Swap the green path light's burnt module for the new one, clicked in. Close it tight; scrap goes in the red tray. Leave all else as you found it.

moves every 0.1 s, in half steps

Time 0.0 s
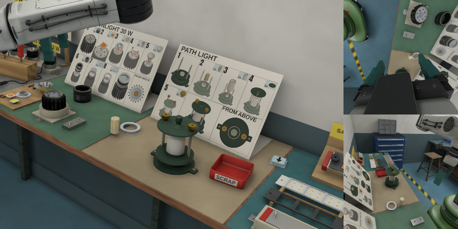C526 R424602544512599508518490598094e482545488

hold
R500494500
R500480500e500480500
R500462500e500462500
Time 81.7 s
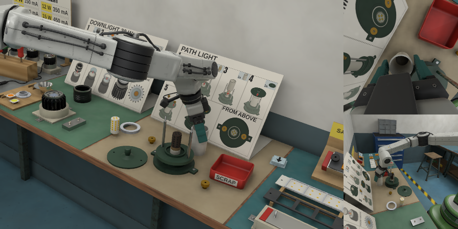C526 R541659541534594503510500400070e485575471

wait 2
R500492500
R500480500
R500462498
R498450500e502480484
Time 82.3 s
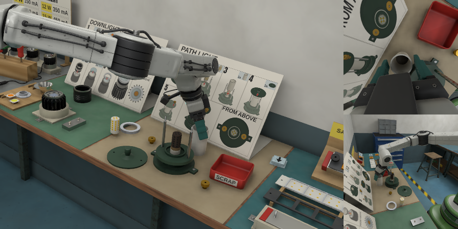C526 R541655540534594503510500400070e485572470

R500448500e502480486
R496454497500502500470e504472488
R481460477501510504500e502470468
R459466458503518508500e500476452
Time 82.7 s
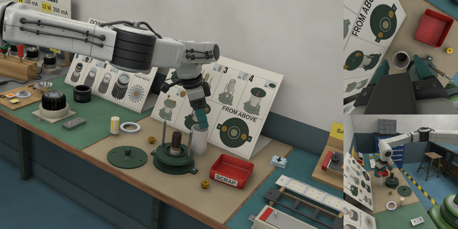C526 R540645539534594503507500400070e486567465

R448474447503524510500e497482445
R443482444500526512500
R443492442498528512500
R447502445499526510500
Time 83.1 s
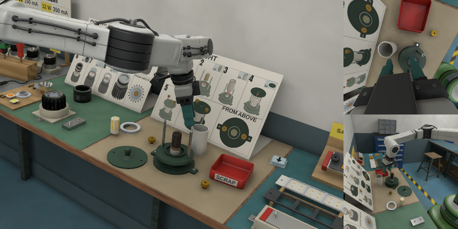C526 R528641527527596498488501401043e485563453

R454512454499520508500
R464520465499514506500
R480532481499508504500
R493542493
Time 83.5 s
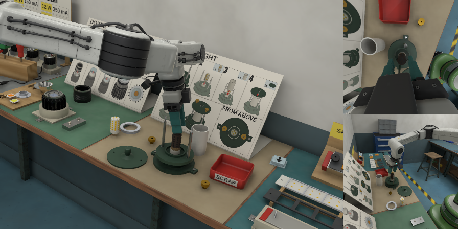C526 R521645520523597495477501403040e483564447

R498542498
R500536500
R500526500
R500518502
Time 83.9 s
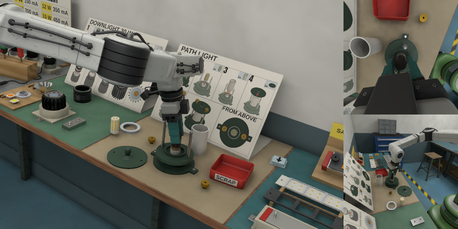C526 R521653519522597495477500403040e483569448

hold
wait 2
R500498498500500500460
hold
R500500500
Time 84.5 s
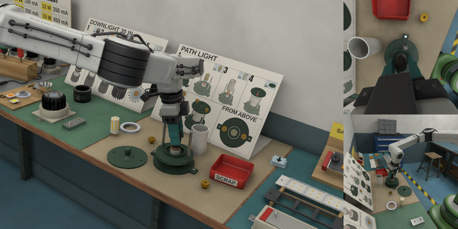C526 R521654519522597495477500403040e483569448

hold
hold
hold
hold
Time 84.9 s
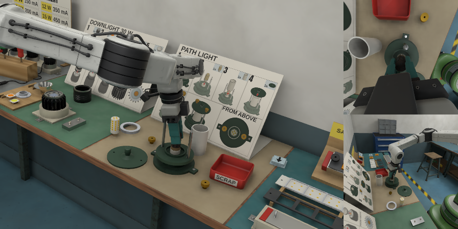C526 R521654520522597495477500403027e483569449

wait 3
R500494500
R500486500
R500468500
R500452498e501480492
R502430498500502500500
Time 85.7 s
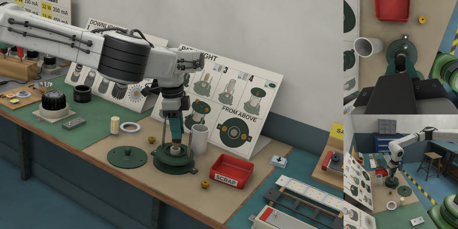C526 R521648520522597495477500403027e483566448

R506408497
R515394496500504500500
R523392495500504502500
R535394492500506502500
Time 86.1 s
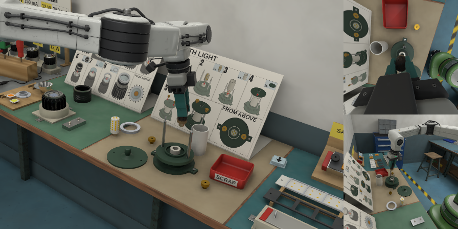C526 R524627519522597495475500403027e483555446

R546402490500506500500
R558420487
R569440485500504500500
R575468484
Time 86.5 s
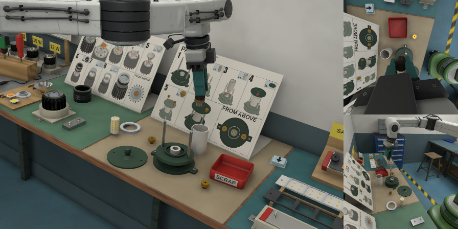C526 R536610516521598494471500404027e483546448

R577494484500504498500
R575524484500504498500
R571548483500504498500
R562574486500504498500
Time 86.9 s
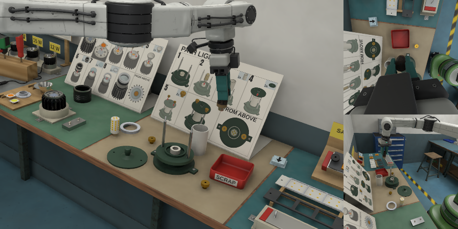C526 R552613513521598494468500405027e485550455

R554592489498506498500
R542606489498506498500
R529608494500504498500
R517604494
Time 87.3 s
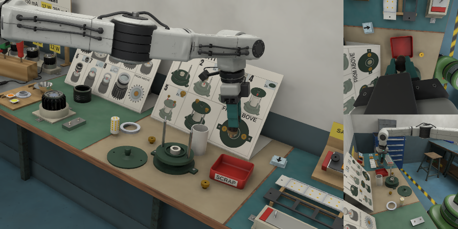C526 R561634511521598492465500406027e486563463

R508592497500502498500
R504568499
R500542500
R500518500
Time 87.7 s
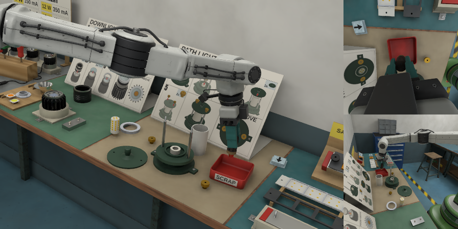C526 R563648510521597492464501407027e485571468

R500506500
hold
hold
R498510500
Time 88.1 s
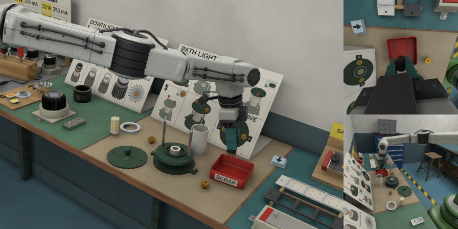C526 R563649510522597492464501407027e485572468

R498522500
R500540500
R500552500
R498548500
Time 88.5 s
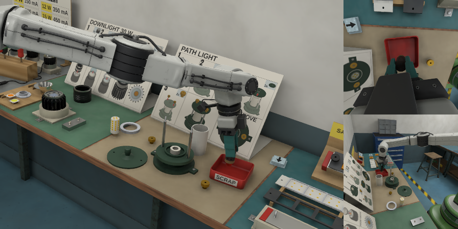C526 R562657510521597492464501407027e484576471

R500536500
R500522500
R500514502
hold
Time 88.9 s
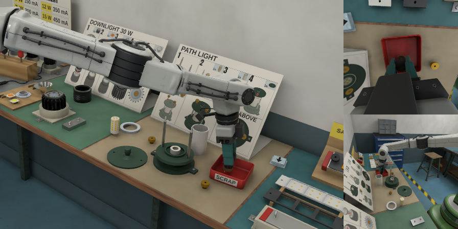C526 R562663510522597492464501407027e483580473

hold
R500500498500500500514
hold
hold
hold
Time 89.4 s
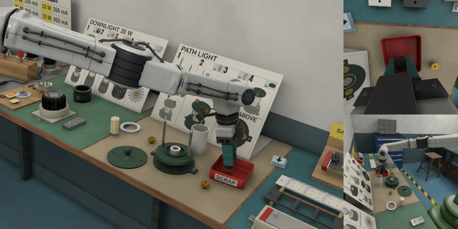C526 R562663510521597492464501407036e483580474

R500500500
hold
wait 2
R498484500
R498468500
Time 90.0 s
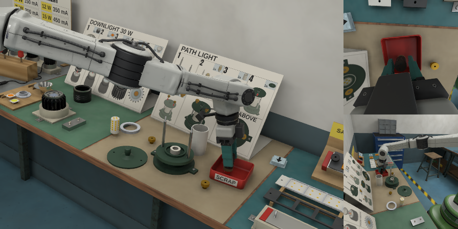C526 R562662510521597492464501407041e483579473

R500452500
R497446506500500500506
R485450524500496502500
R467466548500490502500
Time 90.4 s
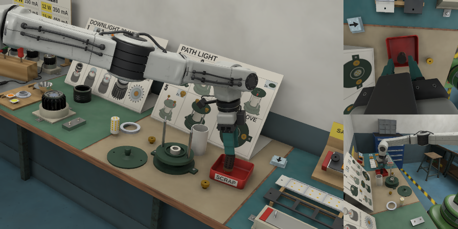C526 R561652512521597492465500406042e485573469

R449478568502480502500
R436482572502470500500e502492484
R426484569502464500500
R421490564502464500500
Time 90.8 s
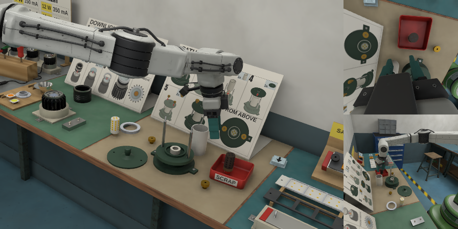C526 R548648527522597498484501401047e485570466

R418494558502462500500
R414496553502462500500
R411496549502462500500
R409498547502462500500
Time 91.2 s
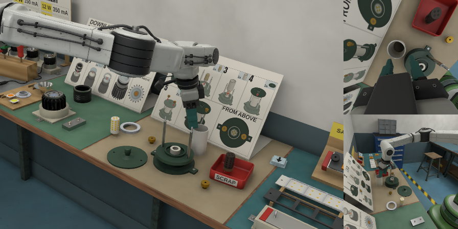C526 R530647539522597505512503401047e485568462

R408500540502462498500
R408500538503464496500e499500492
R407500536503464496500e499504494
R405502534503462496500
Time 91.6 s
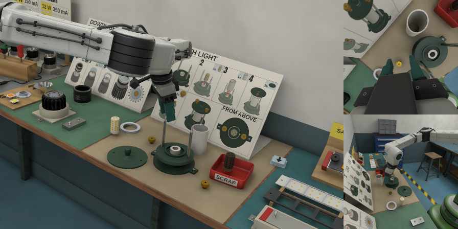C526 R511647547523597513538503408047e485568461

R403502530501462496500
R402502528501464494500
R402504524501464494500
R403506520503464494500
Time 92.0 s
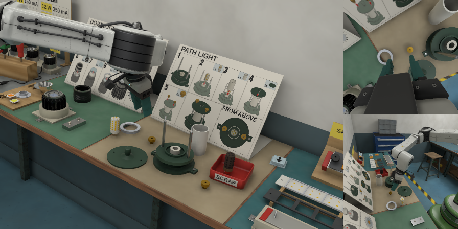C526 R490648553522595520562502422047e486567463

R405508518503470494500e500510518
R411508515501478496500
R434508510500488498500
R459510505
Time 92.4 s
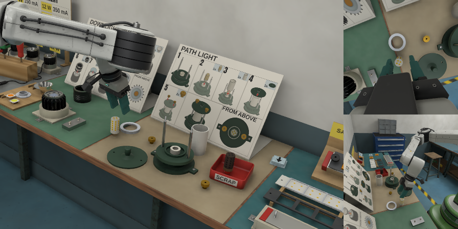C526 R472649556522594525575500433047e486568467

R482506500500500500500
hold
hold
hold
hold
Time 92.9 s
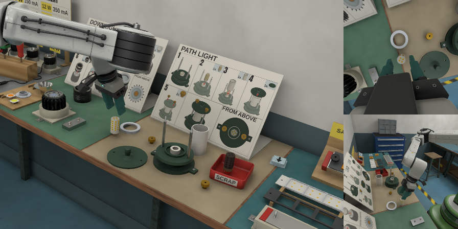C526 R470650556522594525575500433047e486569468

R500500500
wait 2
R502510502
R501522504
R501540504
R500550502
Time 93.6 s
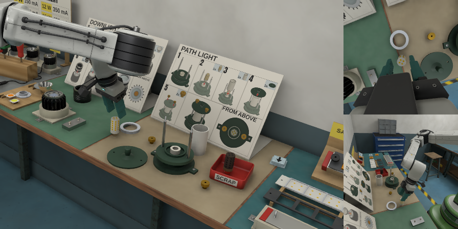C526 R470655557522594525575500433047e485572470

R500548500
R498534500
R500522498e496518499
R500512500e496516497
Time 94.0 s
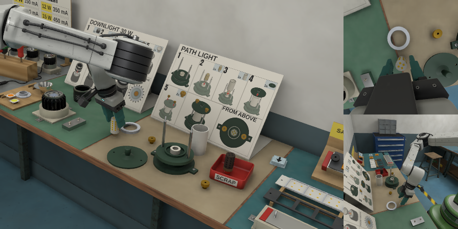C526 R470663557522594525575500434047e484577470

R500506500e498508498
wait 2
R500498500500500500460
R500498500500500500460
R500498500500500500460
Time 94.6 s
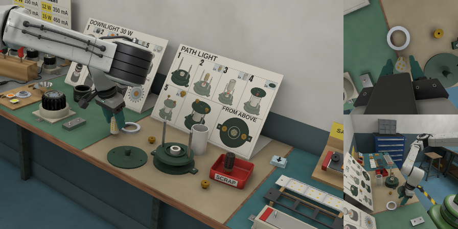C526 R470664557522594525575500433047e484577470

hold
hold
R500500500500500500463
hold
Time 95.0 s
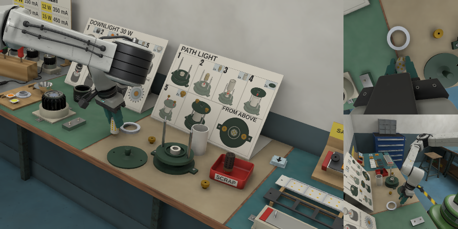C526 R470664557522594525575500433027e484577470

hold
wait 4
R500488498
R500470498
R500442500
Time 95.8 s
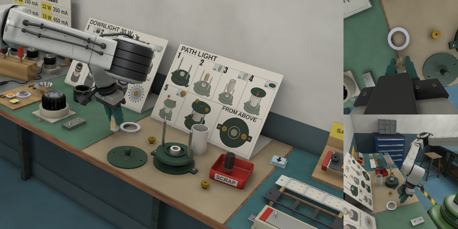C526 R470660557522594525575500434027e484576470

R500420498500502500500
R507404493498514502500e507448491
R518398486497530504500
R525398481497536506500
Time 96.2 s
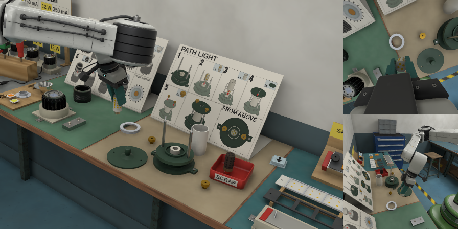C526 R473639555524595521564501424027e486565468

R531400476497536504500
R540404471497534504500
R549410466497534504500
R558420459498536502500e495458463
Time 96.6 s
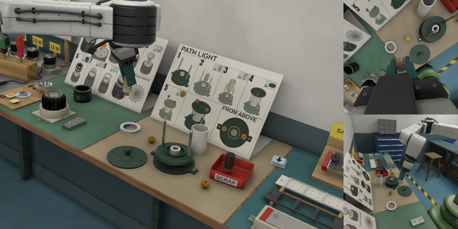C526 R482619548525596513543501410027e486552462

R566432454498536500500
R573448447498534500500
R582462442498534500500
R585484438498534500500
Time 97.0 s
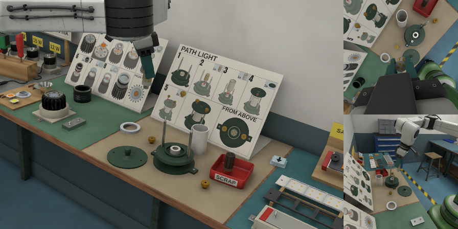C526 R498609537527596505518500402027e484545453

R584506440498534498500
R578532444501534496500
R571552449501534496500
R560570455499534496500e501546490
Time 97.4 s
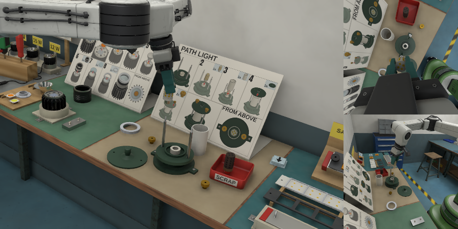C526 R514617525529596497493499400027e483548446

R549584464499534496500
R536596474501532494500
R524598483501528494500
R513586490501520496500
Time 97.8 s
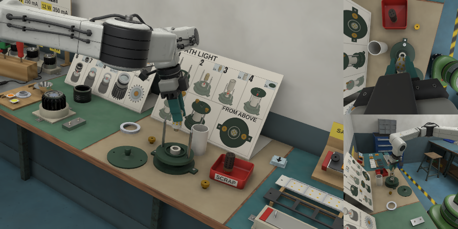C526 R521637520531595490471500404027e484560447

R505570495500510498500
R500550498
R500532500
R500514500
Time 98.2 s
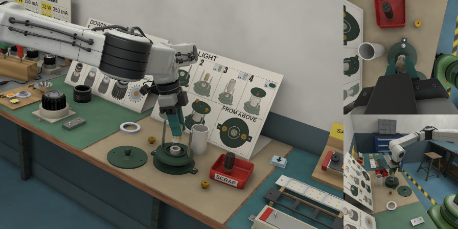C526 R522647519531595490469500405027e484566449

hold
hold
hold
hold
hold
R500498500
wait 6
R498508500
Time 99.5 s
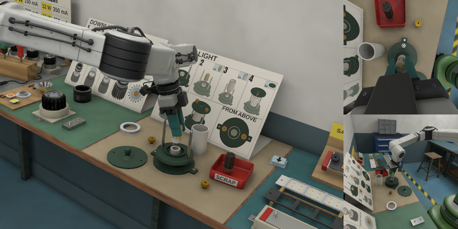C526 R522647519531595490469500405027e484566449

R498518500
R500524500
R500526500
R500520500
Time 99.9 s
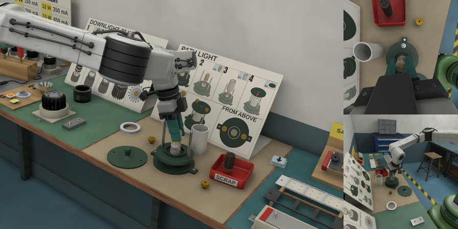C526 R522652519531594490469500405027e483569450

R498516500
R498514500
R498516500
R498520500
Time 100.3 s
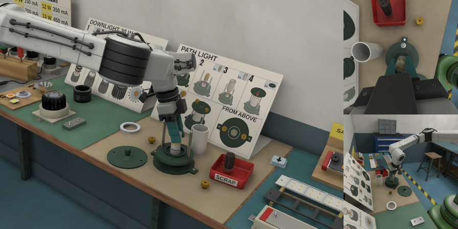C526 R522653519532594490469500405027e483569450

R498522500
R498516500
R498516500500500500500
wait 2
R498510500
R498506500e499508496
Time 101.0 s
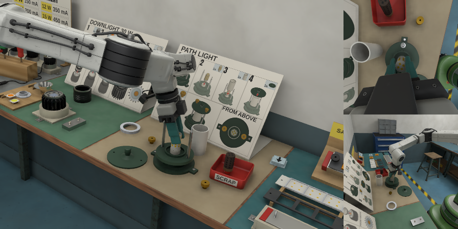C526 R522654519532594490469500405027e483570450

R498500500e499508496
R498496500
R498494500
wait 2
R498496500
R498498500500500500514
hold
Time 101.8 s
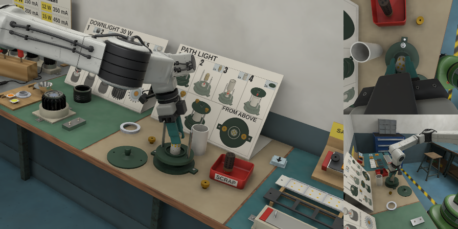C526 R522654519532594490469500405027e483571450

hold
R500498500
hold
hold
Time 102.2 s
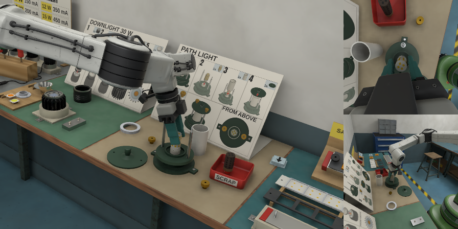C526 R522653519532594490469500405041e483570450

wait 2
R500488500
R500474500
R500454500
R502440502500500500536
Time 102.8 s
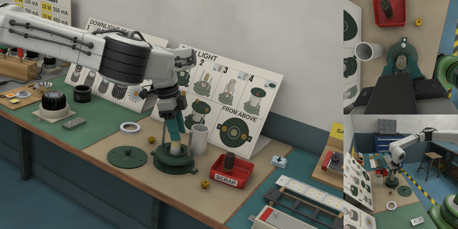C526 R522648519532594490469500405041e483567449

R512440514500492500500
R527452526500482500500
R541466544500474500500
R552476553500470498500
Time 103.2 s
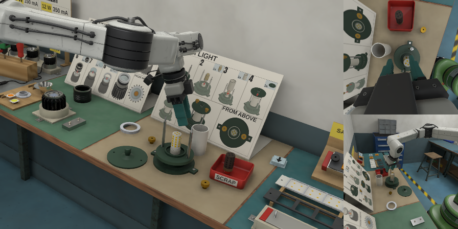C526 R527638525533594493480500402050e485561452

R556492562500468498500
R557506560501468496500
R550522553501470496500
R539532539499476496500
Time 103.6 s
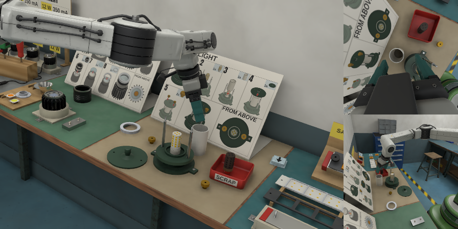C526 R538639537535594501502500400077e486563463

R523534523501486496500
R511528511500492498500
R504514503
hold
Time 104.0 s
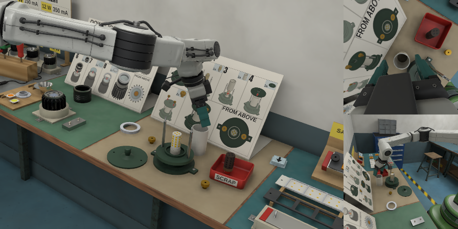C526 R542644540536593503510500400077e486567467

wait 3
R498500500
hold
hold
R500500500
hold
R500502500
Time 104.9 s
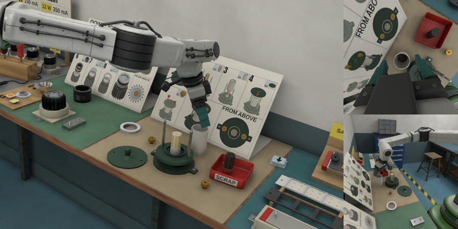C526 R542644540536593503510500400077e486567467

R500510500
R500522500
R500542500e495532505
R500556498500500498500
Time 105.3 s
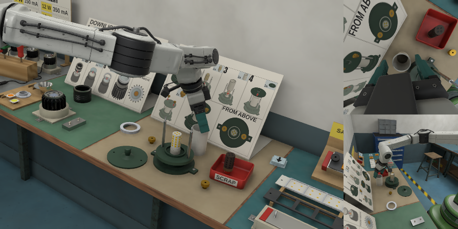C526 R542651540536593503510500400077e485571468

R500552500
R500538500
R500524500
R498514500
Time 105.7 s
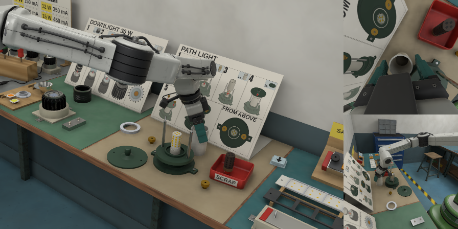C526 R542659540537593503510500400077e484576469

R500506500
hold
hold
R500498500500500500495
hold
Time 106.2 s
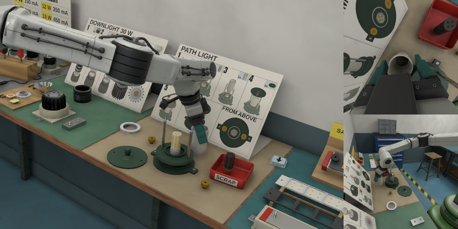C526 R542659540537593503510500400077e484576470

R500498500500500500495
R498498500500500500495
R498498500500500500495
R500500498
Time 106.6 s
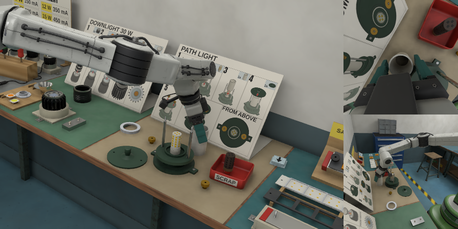C526 R541659540537593503510500400072e484576469

R500500498500500500495
R500500500
R500500500500500500495
hold
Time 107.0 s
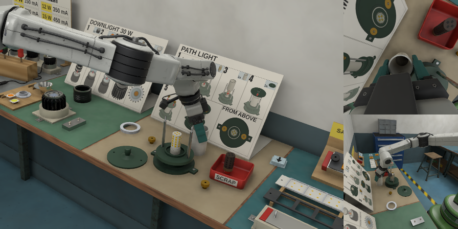C526 R542659540537593503510500400062e484576469

R500498500500500500495
hold
R500500500500500500495
hold
hold
